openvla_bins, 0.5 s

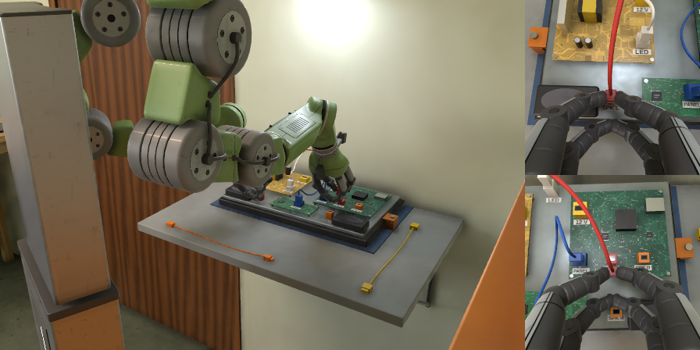R 185 46 1274, 25 69 68, 83 21 -51, 4, tips 17 -9 146, 18 11 146, -18 5 145, -18 -4 145. L -16 43 1343, 26 67 70, 84 20 -51, 4, tips 19 8 145, 18 -13 145, -18 -4 144, -18 4 145. Base. Camera 618, 0 -93 -38

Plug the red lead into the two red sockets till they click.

128 128 128 128 128 128 0 129 128 127 128 128 128 128 128 128 128 128 128 127 133 128 101 121 145 0 129 129 129 128 128 128 128 128 128 128 128 128 128 128 128
